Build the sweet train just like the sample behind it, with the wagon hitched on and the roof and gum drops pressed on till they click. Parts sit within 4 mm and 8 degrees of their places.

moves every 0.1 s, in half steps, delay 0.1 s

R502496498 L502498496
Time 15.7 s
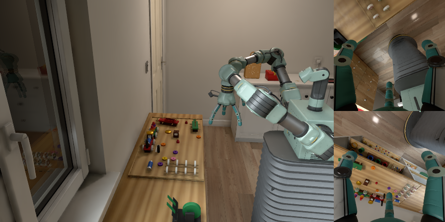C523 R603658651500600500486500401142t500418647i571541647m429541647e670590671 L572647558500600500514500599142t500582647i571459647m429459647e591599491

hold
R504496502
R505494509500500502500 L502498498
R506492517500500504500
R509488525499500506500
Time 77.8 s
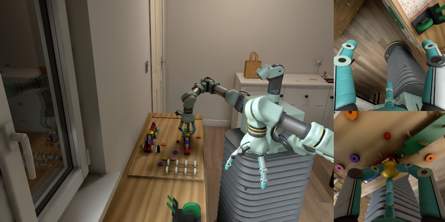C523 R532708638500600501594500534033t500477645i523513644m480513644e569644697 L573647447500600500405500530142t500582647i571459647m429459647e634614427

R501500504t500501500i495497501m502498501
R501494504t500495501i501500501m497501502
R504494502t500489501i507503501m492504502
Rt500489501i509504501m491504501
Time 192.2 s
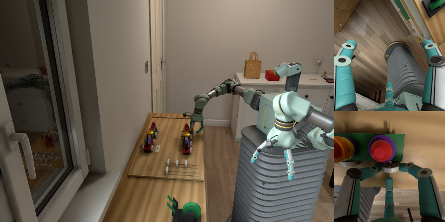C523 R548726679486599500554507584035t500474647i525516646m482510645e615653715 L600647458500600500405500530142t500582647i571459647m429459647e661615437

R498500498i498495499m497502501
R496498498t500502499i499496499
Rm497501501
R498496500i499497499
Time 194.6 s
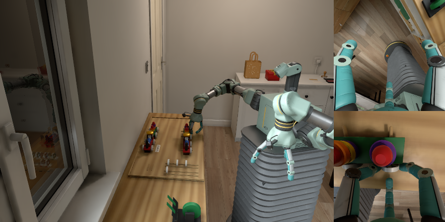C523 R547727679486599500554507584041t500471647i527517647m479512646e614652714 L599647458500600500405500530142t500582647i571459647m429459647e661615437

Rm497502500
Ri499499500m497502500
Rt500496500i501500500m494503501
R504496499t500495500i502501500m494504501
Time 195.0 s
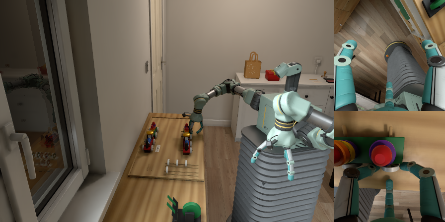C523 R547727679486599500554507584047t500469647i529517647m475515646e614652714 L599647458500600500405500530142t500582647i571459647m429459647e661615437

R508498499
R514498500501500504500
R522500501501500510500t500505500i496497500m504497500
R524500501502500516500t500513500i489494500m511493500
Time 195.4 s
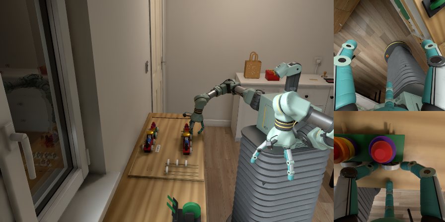C523 R548727679484599501553508584054t500465647i530518647m471517647e617653715 L599647458500600500405500530142t500582647i571459647m429459647e661615437

R524500499501500520500t500513500i489494500e553522511
R516498498500500516500t500506499i495497499m504497499
R508498499t500505498i493496497m506496497
Rt500504500i497498500m503498500
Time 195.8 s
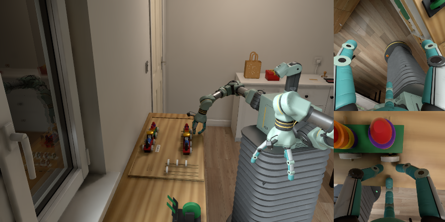C523 R551727679474597501552513584031t500477646i520512646m480511646e624656717 L600647458500600500405500530142t500582647i571459647m429459647e661614437

Rt500503499i497498499m503498499
Rt500505498i493496497m507496497
R500496500t500500501i499499501m501500501
R494496499502502502500t500502500i498499500m502499500
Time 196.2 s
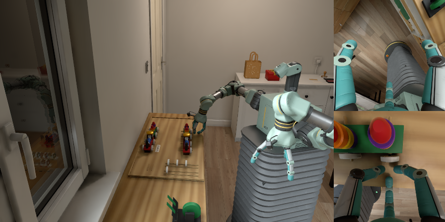C523 R551727679474597501552513584019t500482645i515509644m485508644e624656717 L599647458500600500405500530142t500582647i571459647m429459647e661615437

R484494500t500505499i494497498m506497498
R480494501500502500500t500499501i502501501m498501501
R482496502t500497501
hold
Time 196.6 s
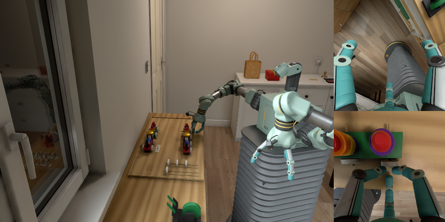C523 R548727679474597502553513584017t500483646i514508645m486508645e622655716 L600647458500600500405500530142t500582647i571459647m429459647e661615437

Ri502501501
R502498500
hold
hold
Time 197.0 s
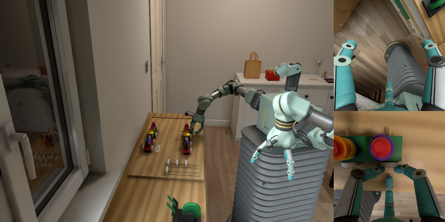C523 R547727679474597502553513584024t500480646i517510647m483510646e620655716 L600647458500600500405500530142t500582647i571459647m429459647e661615437

R510476499
R516452498
R514418498
R509396493t500496500i504502500m496503500
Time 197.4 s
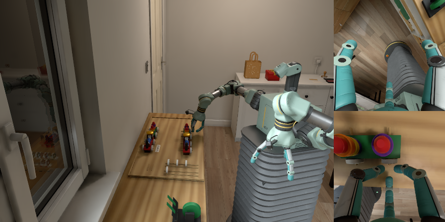C523 R549722679474597502553513584024t500480646i517510647m483510646e622655716 L599647458500600500405500530142t500582647i571459647m429459647e661615437

R498392469t500487500i511506500m489507500
R490404438500502498500t500484500i514508500m486508500
R480438399500502496500
R476470370501502494500
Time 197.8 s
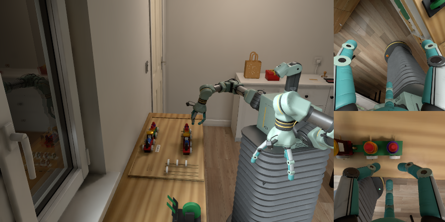C523 R547703670475597502554513583053t500465646i529517647m471517647e615651715 L600647458500600500405500530142t500582647i571459647m429459647e661614437

R476494352501502494500e360442442
R475502346499502496500e356444426
R475504346499502496500e358450412
R475504348499502496500e364458398
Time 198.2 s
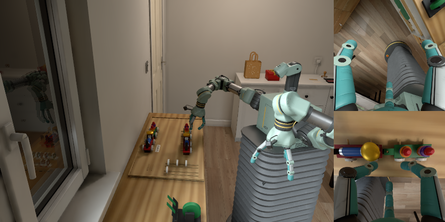C523 R543703646478597502555511583057t500463646i532518647m468518647e596643707 L599647458500600500405500530142t500582647i571459647m429459647e661614437

R475504348499502494500e369470385
R475504348499502496500e381476374
R473504347497502496500
R473504347499502496500
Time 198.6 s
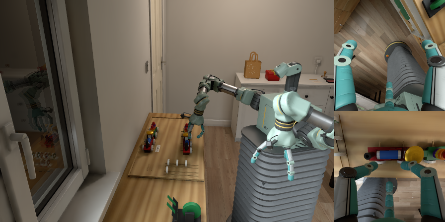C523 R538704619481598503557509582057t500463646i532518647m468518647e572637687 L599647458500600500405500530142t500582647i571459647m429459647e661615437

R474504350499502496500
R474508352499502496500
R477524364497502496500
R480542385499502496500
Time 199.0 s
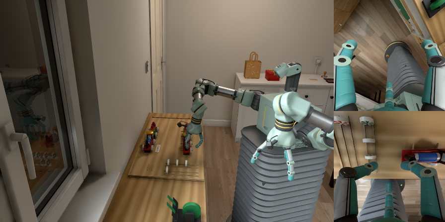C523 R533706591484599503558507581057t500463646i532518647m468518647e557636662 L599647458500600500405500530142t500582647i571459647m429459647e662615437

R487560426
R494566465
R499550492
hold
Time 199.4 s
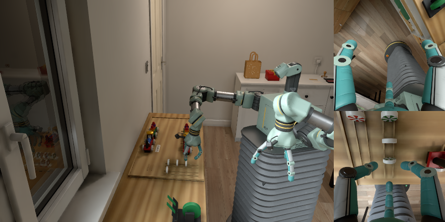C523 R531717578486599503559506580057t500463646i532518647m468518647e551642645 L600647457500600500405500530142t500582647i571459647m429459647e662615437

hold
hold
hold
hold
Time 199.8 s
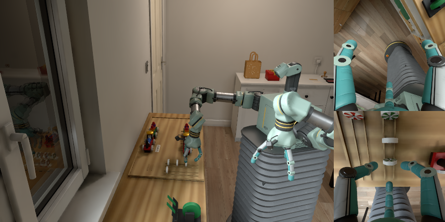C523 R531718578486599502559507580057t500463646i532518647m468518647e551645645 L600647458500600500405500530142t500582647i571459647m429459647e662615437

R501498504
R501498506
hold
hold
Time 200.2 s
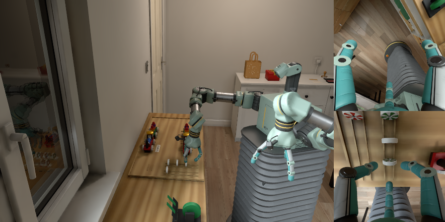C523 R531718578486599502559507580057t500463646i532518647m468518647e551645645 L600647458500600500405500530142t500582647i571459647m429459647e662615437

hold
R502516502498500500500
R502534502
R501546504
R502542502t500504500i496498500m504498500
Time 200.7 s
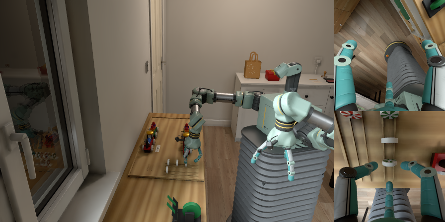C523 R531721579486599502559507580057t500463646i532518647m468518647e551646645 L600647458500600500405500530142t500582647i571459647m429459647e662615437

R502526502t500510500
R504512502t500504500i495497500m504498500
R502502502t500505500i496497500m504498500
Rt500503500i496497500m504498500
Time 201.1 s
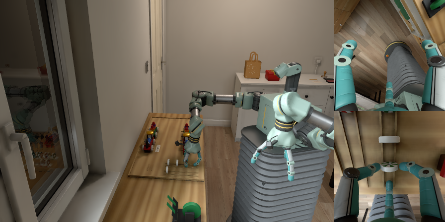C523 R531727579486599502559507580047t500470646i528516647m472516646e551650645 L599647458500600500405500530142t500582647i571459647m429459647e662615437

Ri497498500m504498500
R502492502t500503499i495497498m504498499
R502468502t500507497i490494496m508495497
R502436502t500510496i487492494m511493495
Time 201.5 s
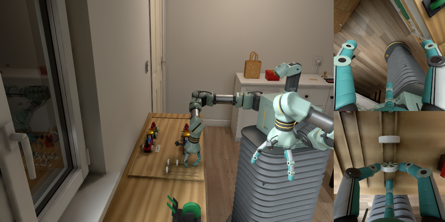C523 R531727579486599502559507580040t500472647i525515647m477514646e551650645 L600647458500600500405500530142t500582647i571459647m429459647e662615437

R501404506498504500500i489491495
R500392514498512498500t500511497i489488495m507496497
R496400536495536495500i491487496
R491422559493562495500m502499500
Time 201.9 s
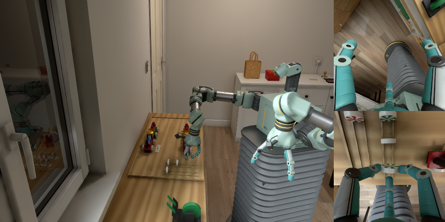C523 R530713579486599501561508579030t500473646i521516645m486508642e551642647 L600647458500600500405500530142t500582647i571459647m429459647e662615437

R488452579491580493500t500506498i497490498m495503503
R487474587491588493500t500502499i501493499m491506504
R487488589491592493500
R485494589493594493500
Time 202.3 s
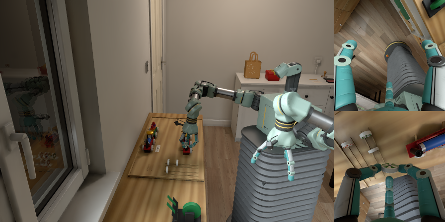C523 R529703591491600501589508545033t500473646i523516647m484509644e555638658 L600647458500600500405500530142t500582647i571459647m429459647e662615437

R485496589493594493500t500504499m498501501
R487494589495594491500t500506498i494493497m502499499
R487494589497594492500t500507498i491492496m504497498
R487494589497592492500t500508497i490491495m506496497
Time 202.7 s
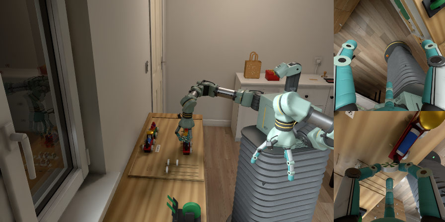C523 R526702607496600500599504488038t500472646i525515647m480512645e560641670 L600647458500600500405500530142t500582647i571459647m429459647e662615437

R485496587499592492500t500510497i489490495m506496498
R485494587501592492500t500508497i492490496m502499499
R487494587501594492500t500505499i497493499m496502502
R487494589503594492500t500503499i498493499m494503502
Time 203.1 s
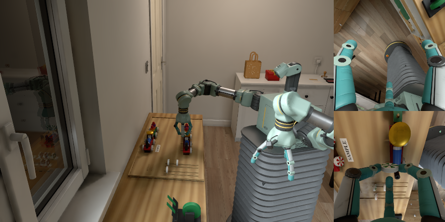C523 R523701623501600500576499435031t500473646i523515646m486508643e565643679 L600647458500600500405500530142t500582647i571459647m429459647e662615437

R487494587503592492500m495503502
R485494587505592493500i497494498m497502501
R487494587507592493500
R487496587509592491500t500505499i494494498m501499500
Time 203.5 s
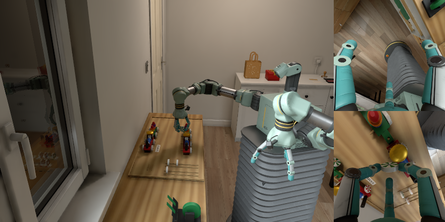C523 R520701638506600499528498404037t500472646i525514647m480511645e570645685 L600647458500600500405500530142t500582647i571459647m429459647e662615437

R487500587509592491500t500507498i492492497m503498499
R488512583509590491500t500508497i490491496m505497498
R489538573509578493500t500505499i495494498m500501500
R491566555507558495500t500504499i497494498m497502501
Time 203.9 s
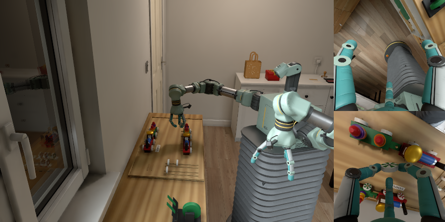C523 R518701654512599499470503405035t500473646i524515647m482510644e573646689 L600647458500600500405500530142t500582647i571459647m429459647e662615437

R496588532504534499500t500503499i498494498
R500598514i498495499
R502594502502504500500t500504499
R502582500i496495498
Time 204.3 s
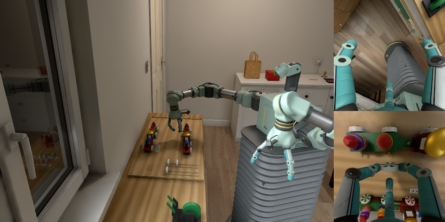C523 R517715661514599499446507416037t500472647i525514647m480512645e574653689 L599647458500600500405500530142t500582647i571459647m429459647e662615437

R502552498t500505499i495494498m501499500
hold
hold
Rt500504498i496495498m499501500
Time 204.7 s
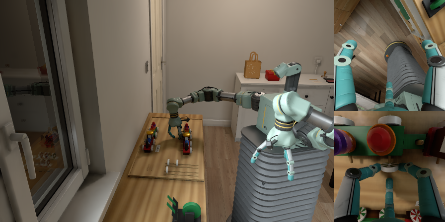C523 R516727661514599499446507416037t500472647i525514647m481511645e573659688 L599647458500600500405500530142t500582647i571459647m429459647e662615437

Rt500503499
hold
Rt500504499
Rt500505498i496494498m500499500
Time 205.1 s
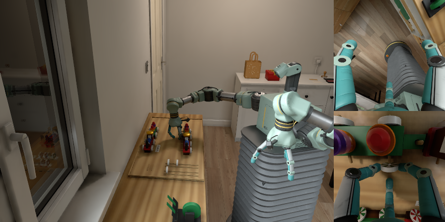C523 R517727661514599499446507416038t500472647i525514647m479512645e573659688 L600647458500600500405500530142t500582647i571459647m429459647e662615437

R502498498i495494498m501499500
hold
Rt500506498i493493497m503499499
Rt500507497i491492496m504498498
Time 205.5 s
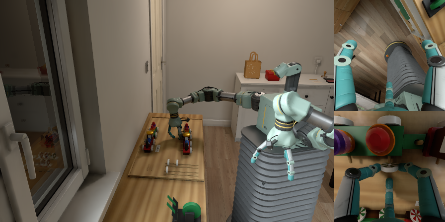C523 R517727661514599499446507416037t500472646i525514647m480511645e573659688 L599647458500600500405500530142t500582647i571459647m429459647e662615437

Rt500508497i490491496m505497498
Rt500505499i495493498m499500501
R506496501t500506498i494491497m500500501
R510494501t500505499i497493498m497502501
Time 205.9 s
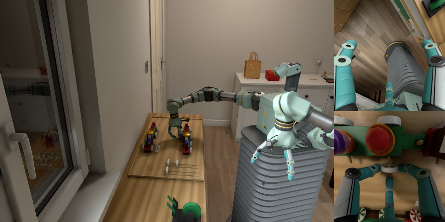C523 R517727661514599499446507416034t500473646i524515647m483510644e573659688 L599647458500600500405500530142t500582647i571459647m429459647e662615437

R512494501498502500500t500504499m497502501
R512494499t500503499i498494499
R510496501t500504499i497495499m498501501
R508496501
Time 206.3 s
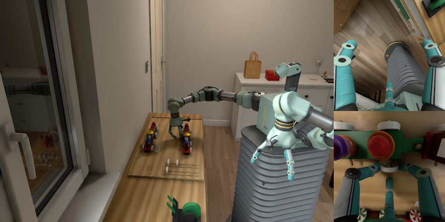C523 R518726661514599498445507417037t500472646i525514647m480511645e574658690 L600647458500600500405500530142t500582647i571459647m429459647e662615437

R506496499
R506498497
R506500499
R506500501
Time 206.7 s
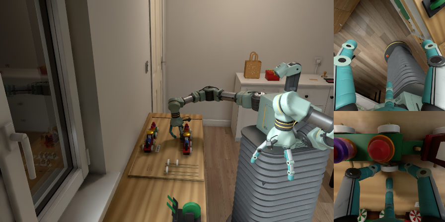C523 R519727661514599498445507417038t500472647i525514647m480512645e575658690 L599647458500600500405500530142t500582647i571459647m429459647e662615437

R506498501
R508496503
R508496501
R508496499
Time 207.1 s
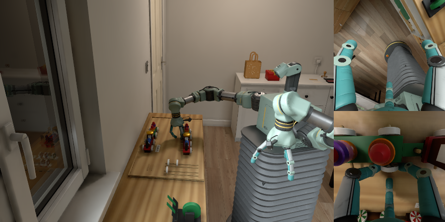C523 R520727661514599498445507417038t500472647i525514647m480512645e575658691 L599647458500600500405500530142t500582647i571459647m429459647e662615437

hold
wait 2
Rt500503499i497496499
Rt500501500i499499500
Rt500499500i501500500
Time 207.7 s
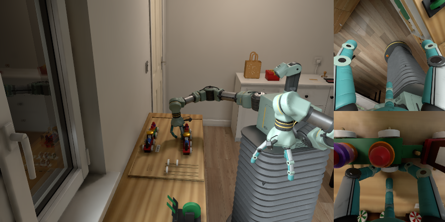C523 R521727661514599498445507417038t500472647i525515647m480512645e576658691 L599647458500600500405500530142t500582647i571459647m429459647e662615437

Rt500498500i502501500m498501500
Rt500497500i503501500m496502500
Rt500497500i503501500
Rt500498500i501501500m496502501
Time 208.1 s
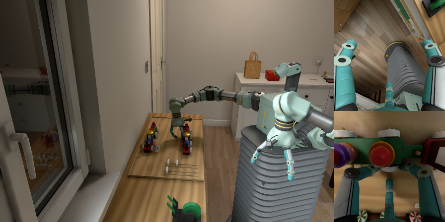C523 R521726661514599498445507417043t500469647i528516647m477513645e576658691 L599647458500600500405500530142t500582647i571459647m429459647e662615437

Rm496502501
Rt500497500i502501499m494503501
R500498500t500496500i503502499m494503500
R496498500m496503500
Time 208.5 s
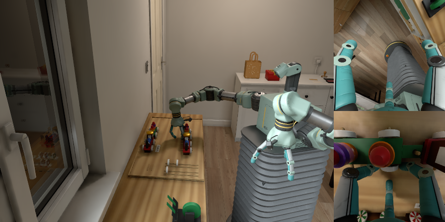C523 R521726661514599498445507417050t500467647i529517647m472516646e576658691 L599647458500600500405500530142t500582647i571459647m429459647e662615437

R488498501500498498500
R482500502501498492500t500505500i496498500m504498500
R480500501502498484500t500513500i490494500m510494500
R482500502500500480500t500513500i490494500m510494500
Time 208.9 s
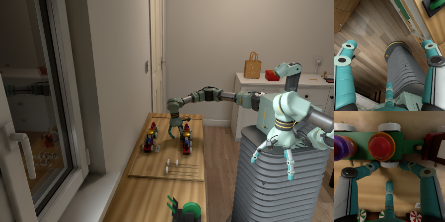C523 R518727661517598499446508416051t500467647i529517647m471517646e574658689 L600647458500600500405500530142t500582647i571459647m429459647e662615437

R488498501500500484500t500506500i490494500m509494500
Rt500505500i495497500m504498500
Rt500501500i498499500
Rt500506498i496497498m504498498
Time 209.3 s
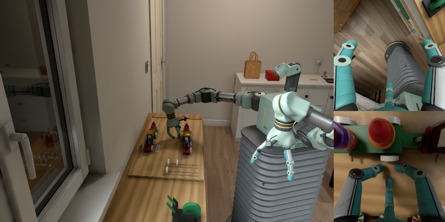C523 R516727661526597499447513416028t500478647i519511647m481511647e568658682 L599647458500600500405500530142t500582647i571459647m429459647e662615437

Rt500502500i498499500m502499500
Rt500504498i495497498m504497498
R508496499t500507497i491495496m508495496
R518494498t500499501i501500501m499500501
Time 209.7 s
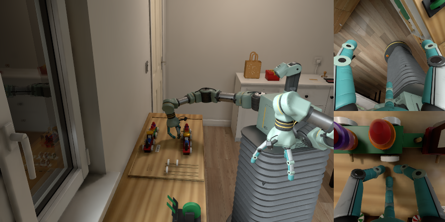C523 R516727662526597499447513416020t500482646i515509645m484509645e568658682 L600647458500600500405500530142t500582647i571459647m429459647e662615437

R524494499m497502502
R522496499t500495502
R514498500
Ri501501500
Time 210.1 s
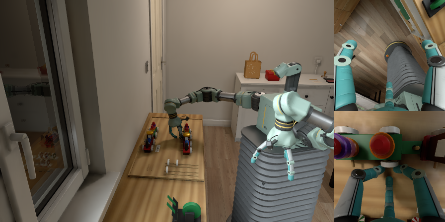C523 R519726661526597499447513416023t500480647i517509647m483510646e570658685 L600647458500600500405500530142t500582647i571459647m429459647e662615437

hold
hold
hold
R496476500
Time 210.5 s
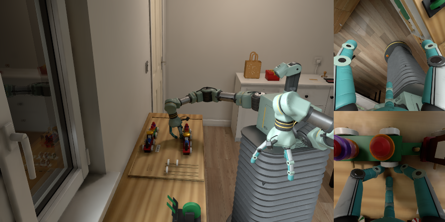C523 R520727661526597499447513416024t500480647i517510647m483510646e570658685 L599647458500600500405500530142t500582647i571459647m429459647e662615437

R488452501
R488416499498498502500
R495396493498494502500t500496500i504502500m496502500
R498394471494474503500t500487500i511506500m489507500
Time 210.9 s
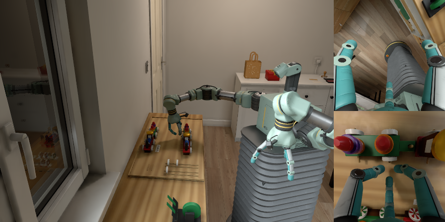C523 R518717661525597498447512416024t500480647i518510647m483510646e570654685 L599647458500600500405500530142t500582647i571459647m429459647e662615437

R495410445489452507500t500484500i514508500m486508500
R492446418485428510500
R490480402482416512500t500495500e472480462
R489504396482408512500e471494458
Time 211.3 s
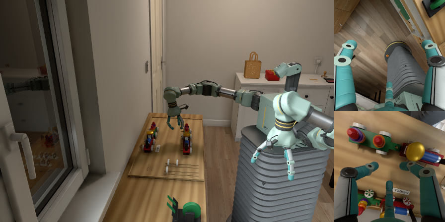C523 R516704649520598499483503402056t500464647i531518647m469518646e567645681 L600647458500600500405500530142t500582647i571459647m429459647e662615437

R487510394484406512500
R489512394484406512500
R489514394486406512500
R489514396488406513500
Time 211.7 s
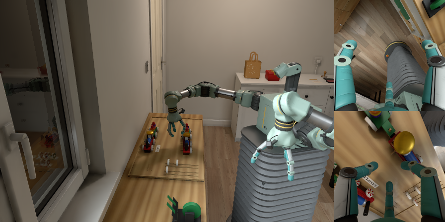C523 R514706632514599500534495406057t500464647i532518647m468518646e563645675 L599647458500600500405500530142t500582647i571459647m429459647e662615437

R487514396490404513500
R489514394492404513500
R489514394494404513500
R489512394496404514500
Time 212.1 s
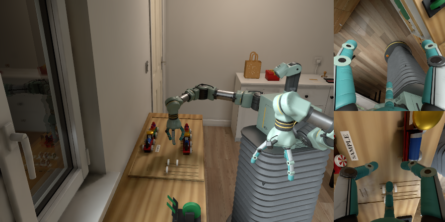C523 R511709612506600501581495442057t500464647i532518647m468518646e557646664 L599647458500600500405500530142t500582647i571459647m429459647e662615437

R489512396497404512500
R487512396499404512500
R489514396501406512500
R487514396502406512500
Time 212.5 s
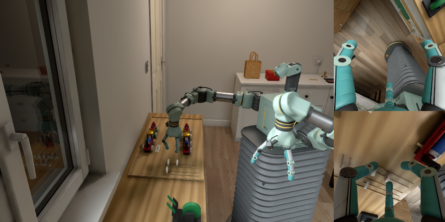C523 R508712593499600501600501499057t500464647i532518647m468518646e552646651 L600647458500600500405500530142t500582647i571459647m429459647e662615437

R489512396504404513500
R487512396506404513500
R488514400508406513500
R491518414509420511500
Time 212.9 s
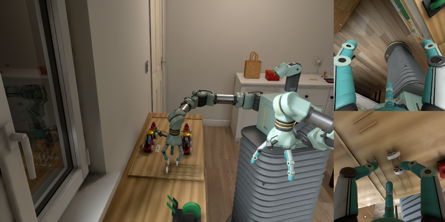C523 R505714574491600501583507555057t500464647i532518647m468518646e549646634 L600647458500600500405500530142t500582647i571459647m429459647e662615437

R494520435507438507500
R497514463505464505500
hold
hold
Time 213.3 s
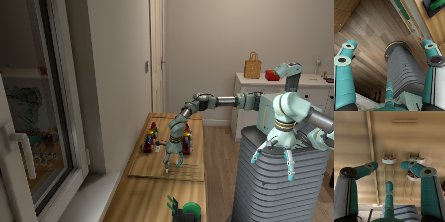C523 R504718562486599502558507581057t500464647i532518647m468518646e549647621 L600647457500600500405500530142t500582647i571459647m429459647e662615437

hold
hold
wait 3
R501498504
hold
